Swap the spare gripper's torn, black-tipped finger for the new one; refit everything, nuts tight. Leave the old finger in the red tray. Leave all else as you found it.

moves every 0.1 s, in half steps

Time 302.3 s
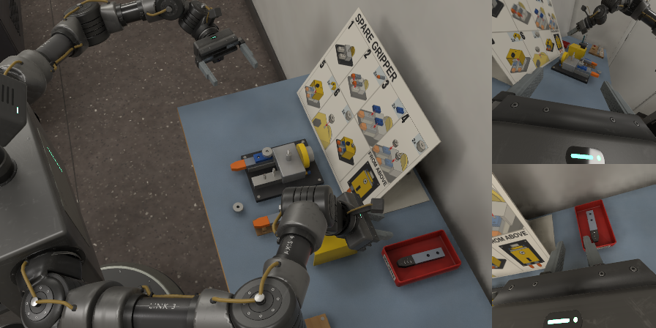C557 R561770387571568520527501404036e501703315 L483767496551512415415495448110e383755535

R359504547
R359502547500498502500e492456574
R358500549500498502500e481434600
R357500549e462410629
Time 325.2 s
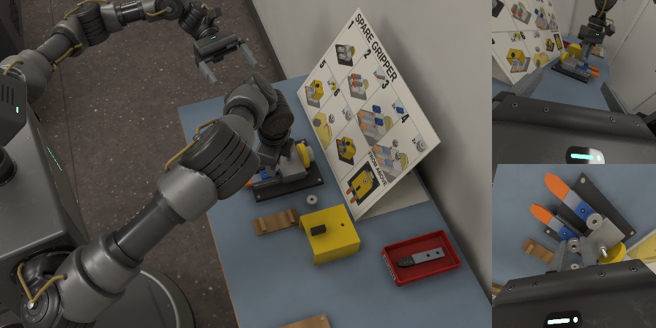C557 R505781432500600500537500593023e483687376 L483767496551512415415495448110e383755535

R500508500
R500500500
hold
hold
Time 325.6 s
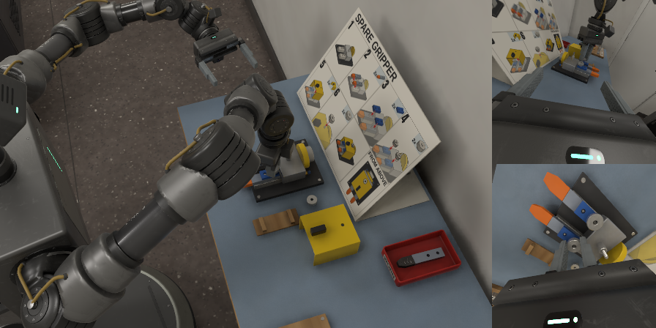C557 R505782432500600500537500593023e483687377 L483767496551512415415495448110e383755535

hold
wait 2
R500500500502548498500
R500500500502596498500
R500500500502628500500
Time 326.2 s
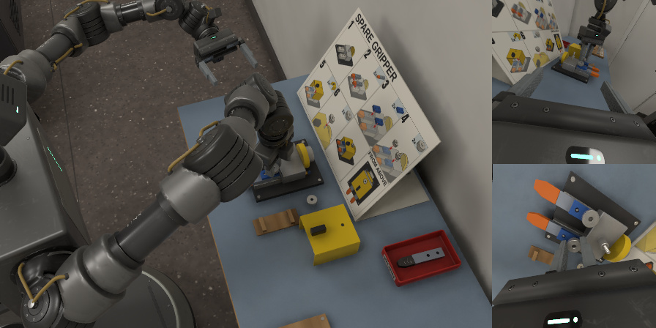C557 R505782432500600500561500579023e484689376 L483767496551512415415495448110e383755535

R500500500502632500500
R500500500502634500500
R500500500500632500500
R500500500500632500500
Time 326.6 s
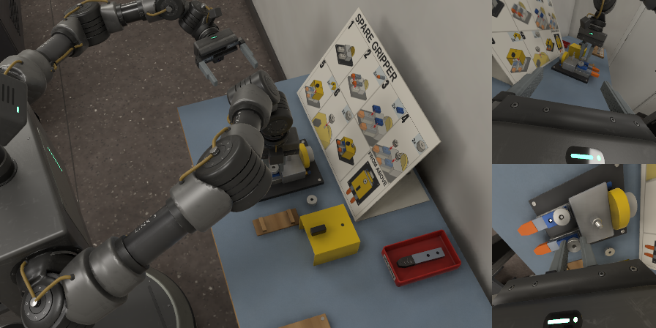C557 R505782432500600500600500503023e488694374 L483767496551512415415495448110e383755535

R500500498500634500500e509516496
R498500498500632500500e502504498
R498500498500632500500e500500498
R498500500500634500500e500500500
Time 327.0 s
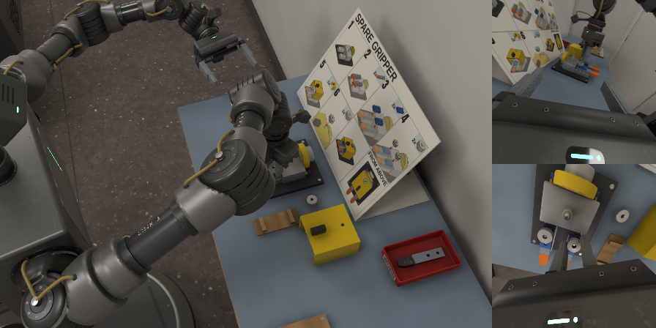C557 R506782432500600500567500425023e489697374 L483767496551512415415495448110e383755535

R498500500500634500500e500500500
R498500500500632500500e500500500
R498500500500632500500e500500500
R498500500500632500500e500500498
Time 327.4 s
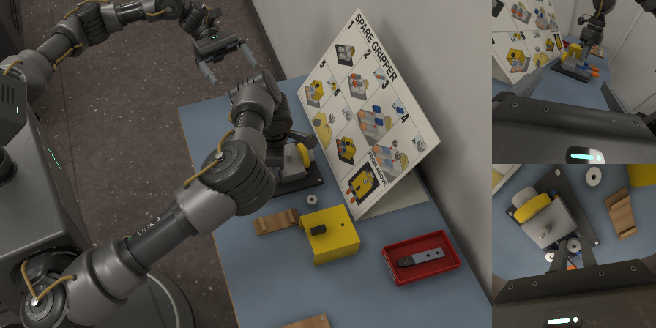C557 R506782432500600500484500401023e489697374 L483767496551512415415495448110e383755535

R498500500502632500500e502502498
R498500500502634500500e500498500
R500500502500634500500e498498500
R500500502500634500500e500502500
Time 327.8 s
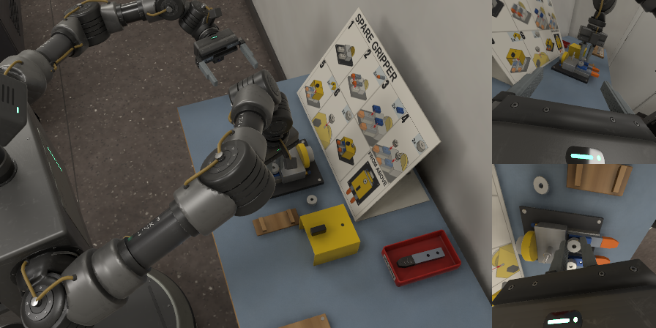C557 R505782432500600500414500449023e489696374 L483767496551512415415495448110e383755535

R500500502502632500500e502502500
R500500502502634500500e500498500
R500500502500632500500e500500500
R502502502500632500500e500502500
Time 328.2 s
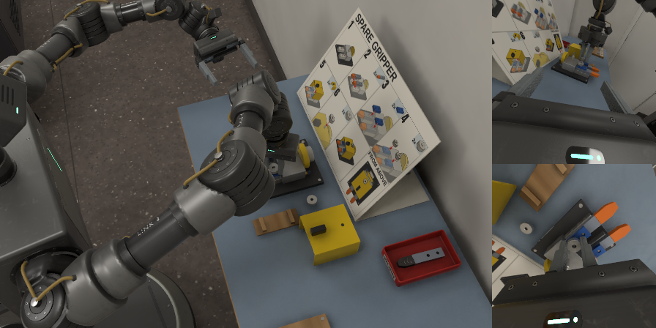C557 R505782432500600500406500533023e489697374 L483767495551512415415495448110e383755535

R502502502500624500500
R502500502500586500500
hold
hold
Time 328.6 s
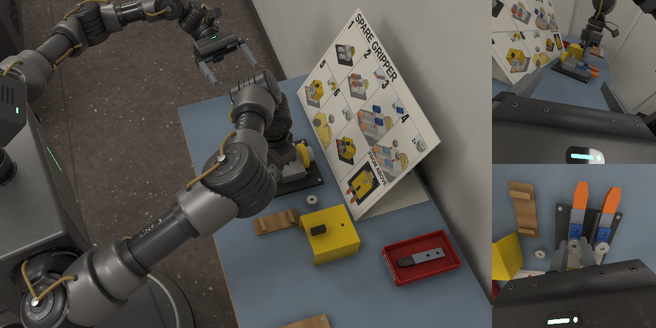C557 R505782432500600500440500580023e490698374 L483767495551512415415495448110e383755535

hold
R500500500
hold
hold
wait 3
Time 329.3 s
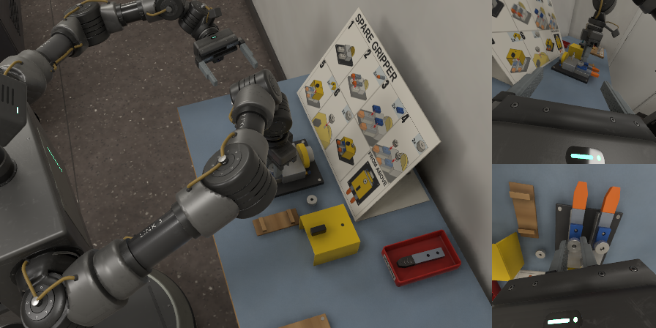C557 R505782432500600500440500580023e490698374 L483767496551512415415495448110e383755535

hold
hold
R500500500500500500515
R500500500500500500508
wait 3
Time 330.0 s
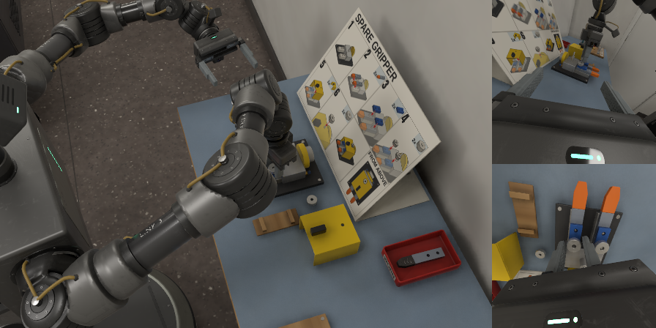C557 R505782432500600500440500580031e490699374 L483767496551512415415495448110e383755535

R500500500500470500500
R502500500500422498500
R502500500500386498500
R500500500500372500500e485470503
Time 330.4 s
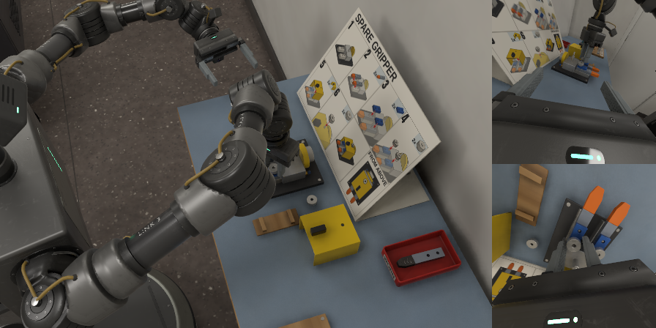C557 R505782432500600500413500549031e489696374 L483767496551512415415495448110e383755535

R500500500500368500500
R500498500500366500500
R500500500500368500500e480470506
R500500500500368500500e485478505
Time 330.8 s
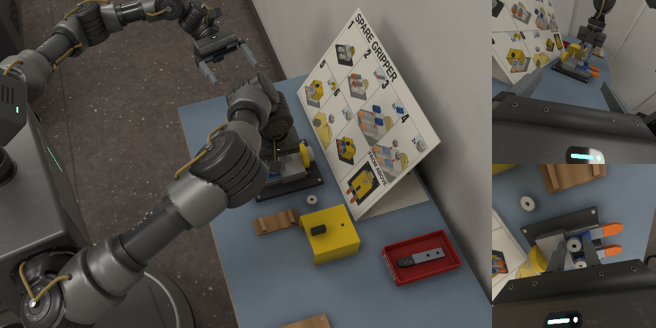C557 R505782432500600500406500465031e486691375 L483767496551512415415495448110e383755535

R500500498500366500500e494490501
R500500500500366500500
R500500500500366500500e500500500
R500498500500368500500e502502498
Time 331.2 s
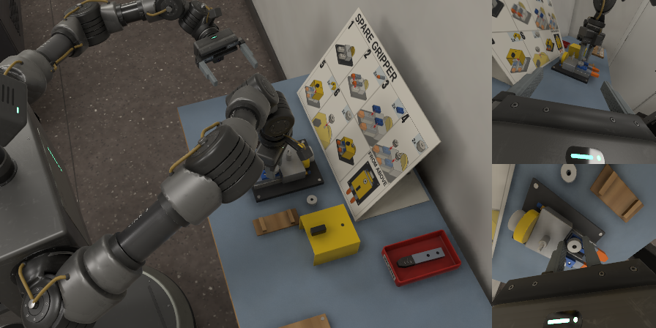C557 R506782432500600500467500406031e484689376 L483767496551512415415495448110e383755535

R500498500500366500500e505504495
R500500500502366500500e500500498
R500502500500366500500e498498500
R500500498500368498500e498496500
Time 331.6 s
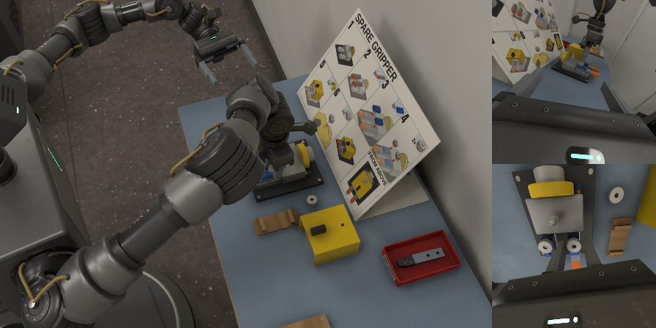C557 R505783432500600500552500414031e485689376 L483767496551512415415495448110e383755535

R500498500500366498500e500498500
R500498500500368500500e500502498
R500500500500368500500e500500500
R500500500500368500500e500498500
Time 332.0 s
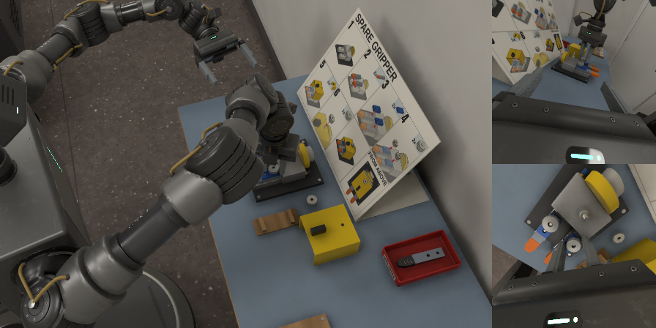C557 R506782432500600500599500485031e484689376 L483767496551512415415495448110e383755535

R500500500500366500500e500500498
R500498500500366500500e500500500
R500500500500366500500e500500500
R500500500500368500468e498496500
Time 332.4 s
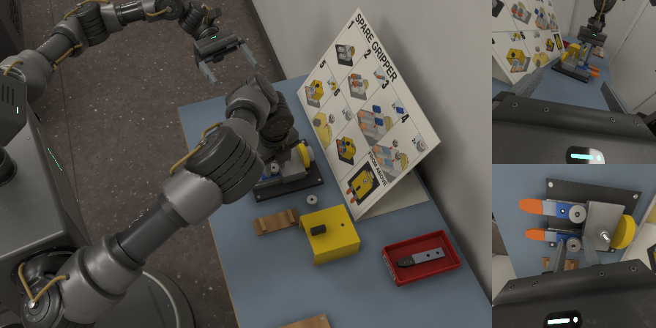C557 R506782432500600500574500567031e484689376 L483767496551512415415495448110e383755535

R498500500500398500500
R500498500500446500500
R500498500500482500500
R500498500500498500500
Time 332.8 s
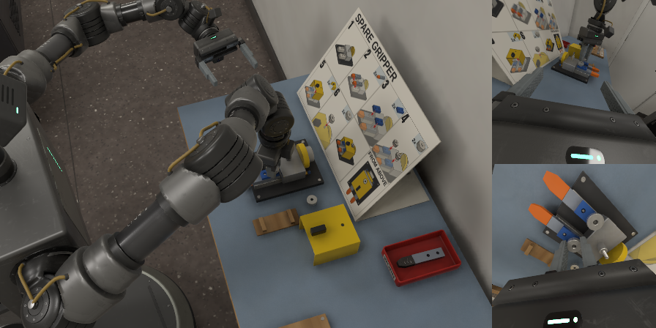C557 R505782432500600500536500593024e484688376 L483767496551512415415495448110e383755535

R500498500500532500500
R500498500500580500500
R500498500500616500500
R500498500500630500500
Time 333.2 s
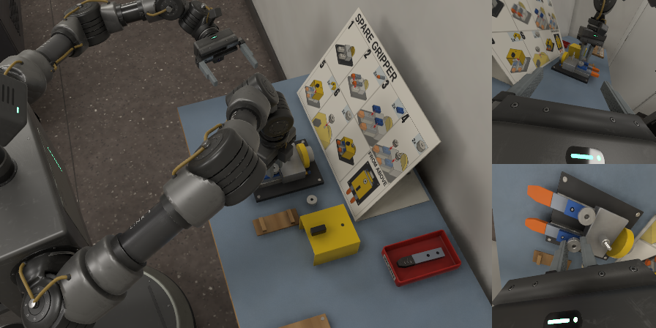C557 R505782432500600500571500570023e486691375 L483767496551512415415495448110e383755535

R500498500500632500500
R500498500500632500500
R500498500500634500500
R500498500500632500500e509518498
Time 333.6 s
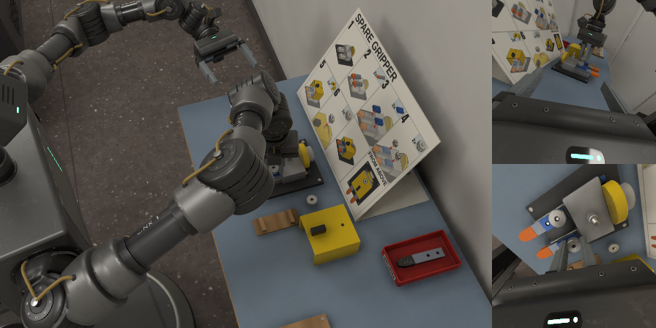C557 R505783432500600500600500490023e489697374 L483767496551512415415495448110e383755535

R500498500500634500500e500500500
R500498500500632500500e498496500
R500498500500634500500e498496500
R500498500500632500500e498496500
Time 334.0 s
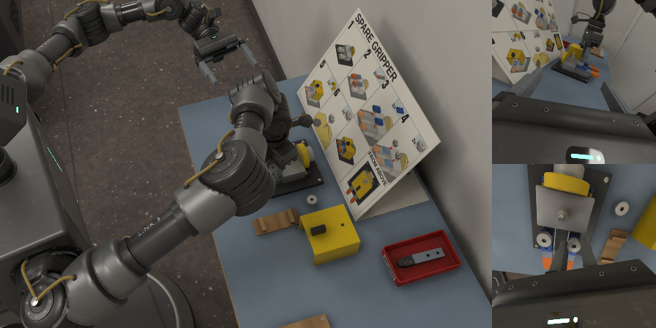C557 R505783432500600500556500417023e489697374 L483767496551512415415495448110e383755535

R500498500500632500500e498496500
R500498500500632500500e502504498
R500498500500634500500e500500498
R500498500500634500500e500500498
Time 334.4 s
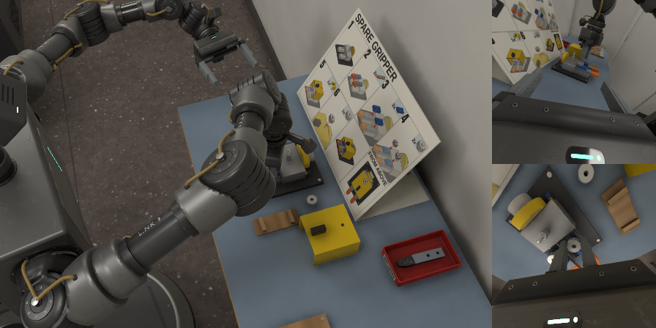C557 R505783432500600500472500404023e489697374 L483767496551512415415495448110e383755535

R500498500500632500500e500500498
R500498500500634500500e500500498
R500498500500634500500e498496500
R500498500500634500500e498496500
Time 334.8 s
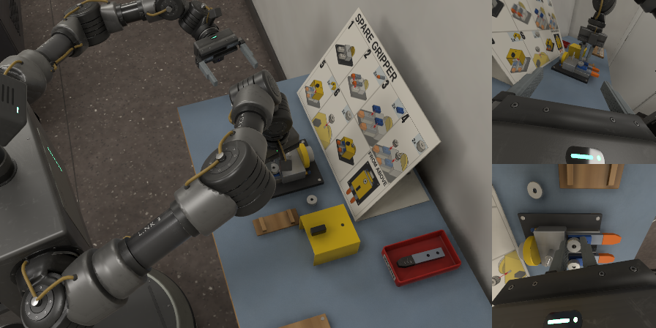C557 R505783432500600500408500460023e489697374 L483767496551512415415495448110e383755535

R500498500500634500500e500500498
R500498500500634500500e500500498
R500498500500634500500e502504498
R500498500500632500500e500502498
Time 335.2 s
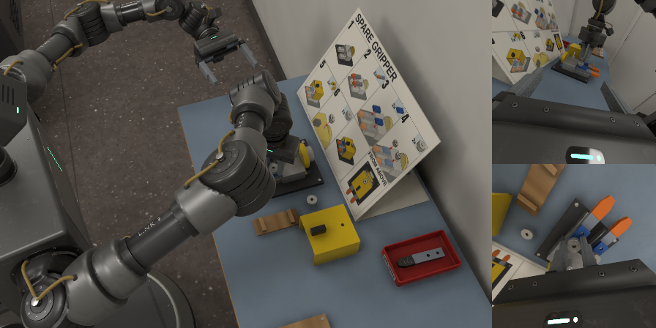C557 R505783432500600500411500545023e489697374 L483767496551512415415495448110e383755535

R500498500500602500500
R500498500500556500500
hold
hold
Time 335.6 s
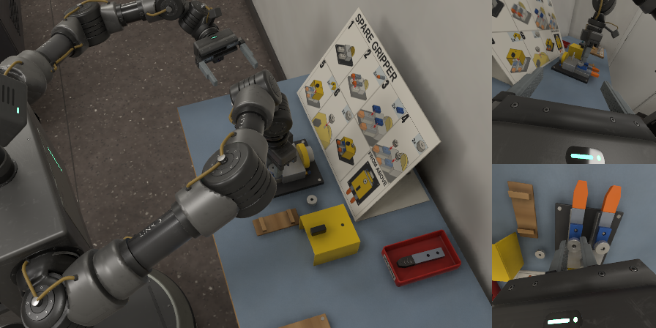C557 R505783432500600500441500581023e490698374 L483767496551512415415495448110e383755535

R500498500500500500515
R500498500500500500508
hold
hold
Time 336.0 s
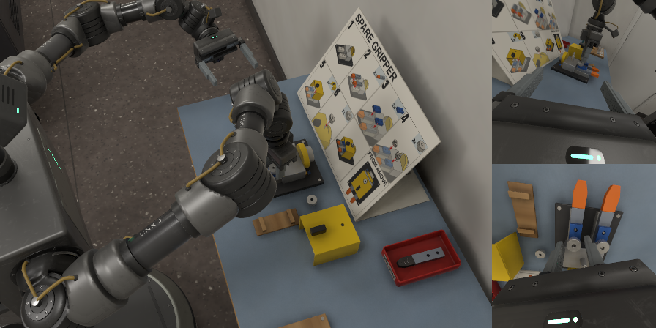C557 R505782432500600500441500581032e490698374 L483767496551512415415495448110e383755535

hold
hold
hold
R500500500500468500500e494486501
R500500500500422500500
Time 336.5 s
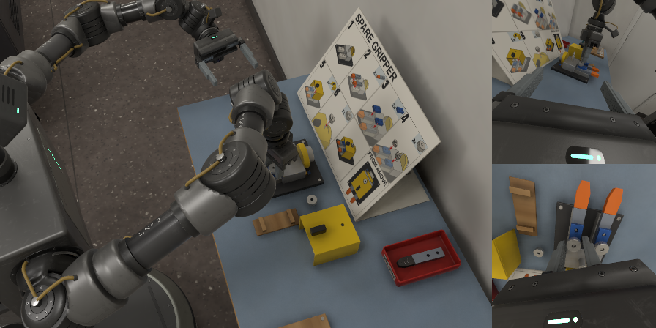C557 R506782432500600500431500573031e489698374 L483767496551512415415495448110e383755535

R500500500500384500500
R500500500500370500500e485470503
R500500500500368500500
R500500498500368498500
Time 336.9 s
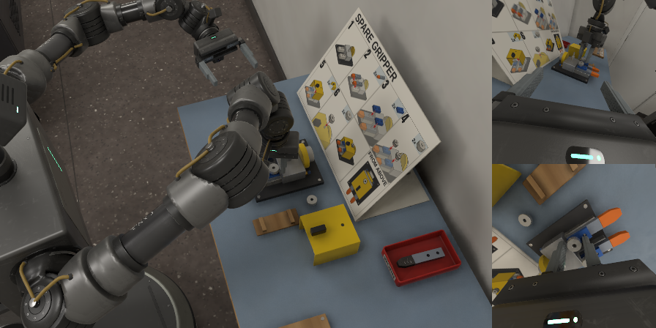C557 R505783432500600500400500496031e486692375 L483767496551512415415495448110e383755535

R500500498500368500500
R500498500500368500500e492488500
R500498500500368500500e498498500
R500500500502368500500e501500496
